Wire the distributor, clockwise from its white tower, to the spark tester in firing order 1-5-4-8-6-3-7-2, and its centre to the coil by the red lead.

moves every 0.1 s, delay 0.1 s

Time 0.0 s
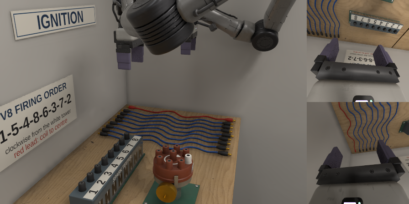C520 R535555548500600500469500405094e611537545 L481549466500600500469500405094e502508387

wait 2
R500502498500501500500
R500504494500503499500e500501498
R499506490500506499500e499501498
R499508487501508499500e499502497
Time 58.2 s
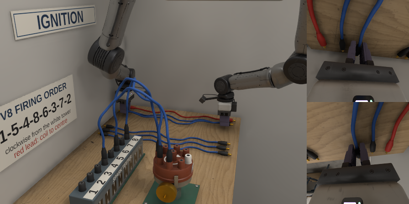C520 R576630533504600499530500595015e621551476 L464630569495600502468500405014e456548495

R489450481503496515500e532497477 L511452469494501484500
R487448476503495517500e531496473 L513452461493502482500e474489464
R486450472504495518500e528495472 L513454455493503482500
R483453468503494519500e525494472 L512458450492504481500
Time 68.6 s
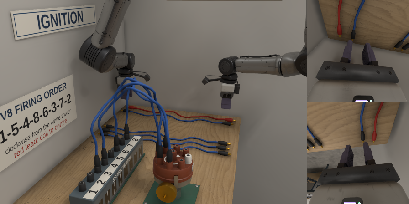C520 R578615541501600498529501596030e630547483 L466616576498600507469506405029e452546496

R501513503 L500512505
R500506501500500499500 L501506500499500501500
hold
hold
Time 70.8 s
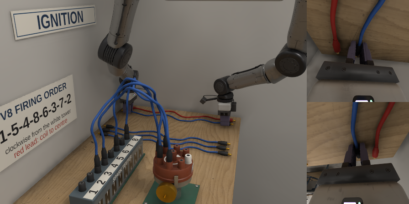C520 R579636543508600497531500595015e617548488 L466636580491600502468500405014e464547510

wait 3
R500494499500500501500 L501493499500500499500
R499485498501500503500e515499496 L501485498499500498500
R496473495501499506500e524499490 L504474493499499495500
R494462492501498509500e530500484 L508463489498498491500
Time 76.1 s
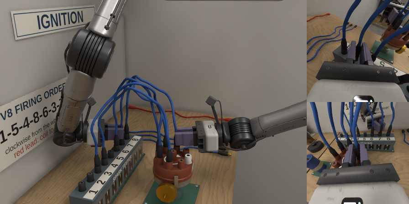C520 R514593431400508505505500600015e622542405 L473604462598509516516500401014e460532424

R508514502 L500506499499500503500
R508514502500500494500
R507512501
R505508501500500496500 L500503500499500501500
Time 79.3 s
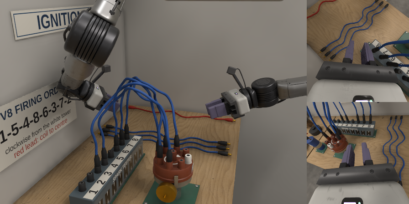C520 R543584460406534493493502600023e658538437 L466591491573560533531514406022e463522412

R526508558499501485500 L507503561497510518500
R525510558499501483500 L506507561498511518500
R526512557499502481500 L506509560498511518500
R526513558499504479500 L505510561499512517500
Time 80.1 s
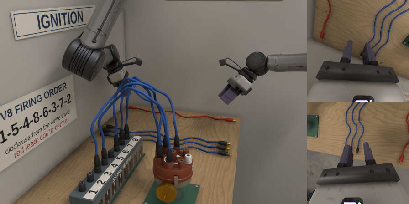C520 R566594510438578496503508600031e658538464 L471598544537592509490514401029e447543459

R523522556499507474500e477503541 L501517559500509516500
R522523555499508474500e473502541 L501518559500508516500
R521527552499508474500e468501541 L501522557499507516500
R519530548498508475500e463500540 L500524554499505516500
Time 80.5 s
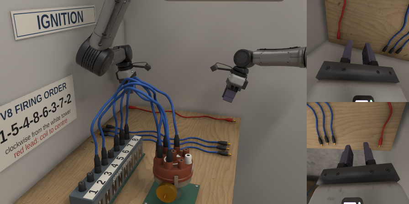C520 R576603535472596499517506598031e648540482 L472606571515599505474508404029e451547489

R515531538498507479500 L500526543500503513500
R510530526499506484500 L501526529500502510500
R505525511499504490500 L500523513500501506500
R502518504500502495500 L501516505500501503500
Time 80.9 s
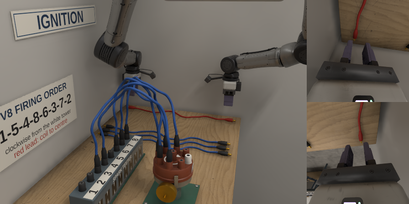C520 R583616552504600498530501596031e633540497 L472617590494600503467501405029e461546512

L500509500
R500503499 L501503500
hold
hold
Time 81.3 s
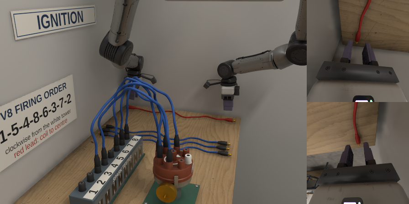C520 R584621553508600498531500595031e629541498 L472621591492600503466500406029e464545515

hold
R500511500 L500511499
R500522500499501500500 L500522500500501500500
R499528499 L501528500
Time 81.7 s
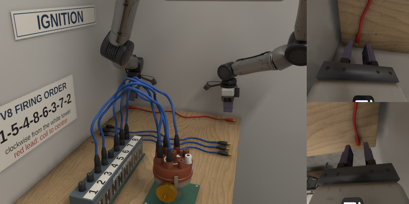C520 R584624553508600497531500595031e627541498 L472625591492600503466500406029e465545515

R499528499500501500500 L500527500500501500500
R500522499 L500522500
R500514500 L500515500
R500507501 L500507500
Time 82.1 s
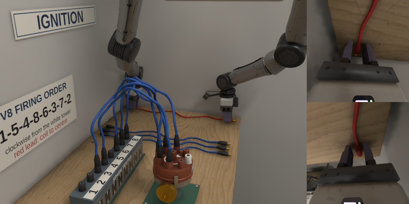C520 R584635553508600497533501595031e619543499 L472635591492600503465500406029e471544521

R500502500
hold
R501500500500500500470 L500500500500500500471
Re503498503
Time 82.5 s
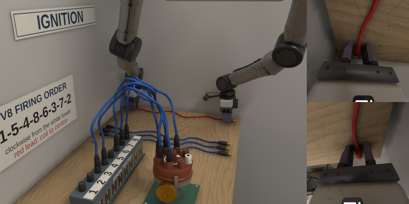C520 R584636553508600497533500595031e617543499 L472636591492600503465500406029e472544523

hold
hold
R499500499
hold
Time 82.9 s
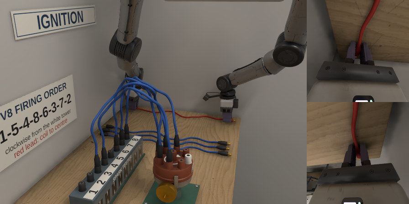C520 R584636553508600497533500595015e618542500 L472636591492600503465500406015e472544523

hold
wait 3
R499494500500500501500 L501494500499500499500
R498486500500500502500 L502487498499500498500
R497475498501500504500 L503476495499501496500
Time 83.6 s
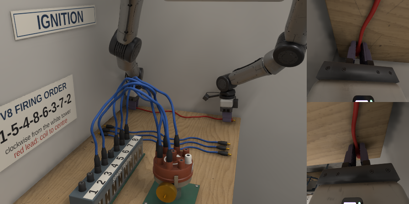C520 R584635553508600497533501595015e619542499 L472635591492600503465500406014e471544522

R495463494501501506500 L506465489498502493500
R493453488502502510500e541496483 L510455480497504489500
R490447484504502514500e543495478 L513450470496506486500
R488447478504502517500e540497473 L513451460496507484500
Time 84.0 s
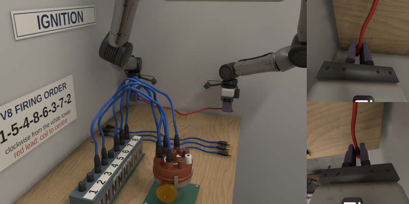C520 R581620550498600499534501594015e632542494 L475620587502600500462501407014e462547510

R486450472504503518500 L512455453496508483500
R484456468504503517500e521507458 L510461446495509483500
R483461465503502516500e507513449 L507466442495508484500
R482467462502502516500e499514447 L502472438495507487500
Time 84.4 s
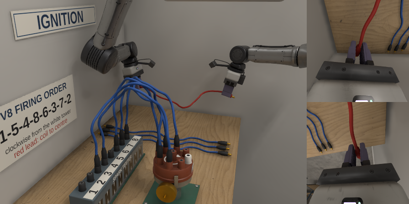C520 R576598539474596506537504593015e646542480 L480601567525596493452506412014e451547491

R483473461502502514500e498510450 L499477436494507489500
R483477460502501513500e495509452 L496483435493508490500
R482481458501499512500e494506453 L492487435493507491500
R481484456500498511500 L489490434492507493500
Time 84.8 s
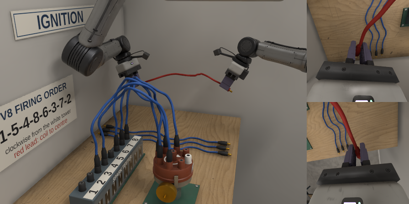C520 R568585522454588510537509592015e645547458 L480590540540590482444508418014e442542469

R481486455500497510500 L488493434491507494500
R481488454500495510500 L487497435491508494500
R481489452501493511500 L485499436490508494500
R482490456501492510500 L485500444490507495500
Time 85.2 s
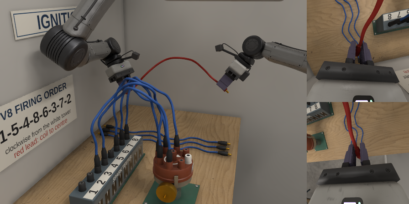C520 R560579503440580508531514594015e646546441 L474587511546583467436505423014e435531449

R486492464501492508500e507493483 L488501456491507496500
R490495476501494506500e506495491 L491502471494505497500
R494497485500496503500e504497494 L494502482496503498500
R497499492500498501500e501499497 L497501491
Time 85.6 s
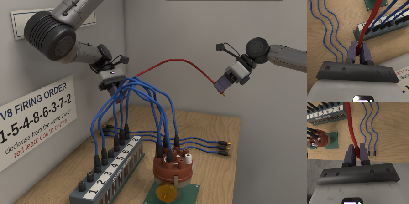C520 R554575487430572502519515597015e648543433 L469587491547575453429500429014e431523439

hold
hold
hold
R500499501 L500499500
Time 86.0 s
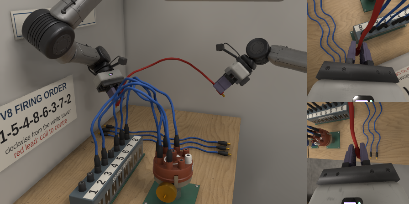C520 R553575485430571501517515597015e648543432 L468587489547573451428499430014e431522438

R500494501e500494500 L500495500e499494501
R500487500e500486500 L500487500e499486501
R499481500e500480500 L500480500e500480500
R500479500e500479500 L500479500e500479500
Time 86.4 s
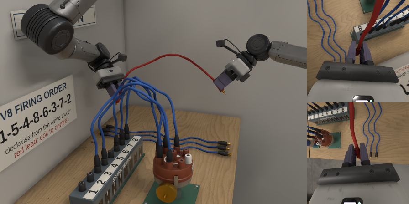C520 R553571485430571501517515597015e648540432 L468583489547573451428499430014e430519438

R500481500e500480499 L500482500e500481501
R500488500e500486499 L500488500e501488501
Re500495500
hold
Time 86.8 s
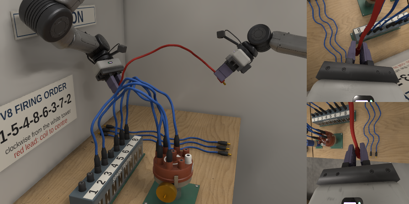C520 R553564485430571501517515597015e648532432 L468577489547573451428499430014e430511438

R500500500
hold
hold
R498499495500499502500 L498500493498501499500
R496498488501497503500 L496501485497502498500
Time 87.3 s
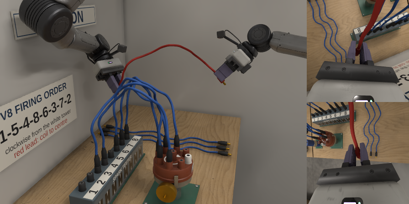C520 R553564485430571501517515597015e648532432 L468577489547573451428499430014e431511438

R492496477501494505500 L492503473494504497500
R489495468501492506500 L489504463492506496500
R485494459502489508500 L485506451489508494500
R482494453502487510500 L482507442486509493500
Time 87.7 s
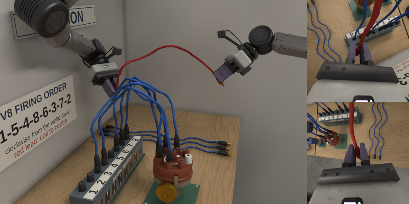C520 R550563476425566496508515599015e650530428 L465578478547567442424497435014e429507435

R482495453502487510500e504495491 L480507438485508492500
R482496455502488509500e502497493 L480507438486508492500
R483496457501489508500 L482507437486507492500
R484497459501491508500 L483506437486506491500
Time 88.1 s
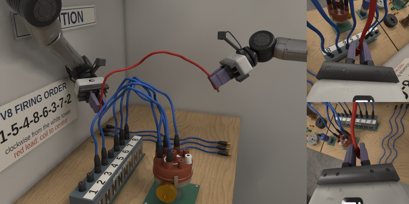C520 R542561456419556484487511599015e651528424 L457581452545547424416494446014e426500431

R484499462500492508500 L484506437486505491500
R485500464500492508500 L487506437487504491500e507502494
R486501467499493508500 L492505437488503490500e511506492
R488502468498494509500 L498505436489501490500
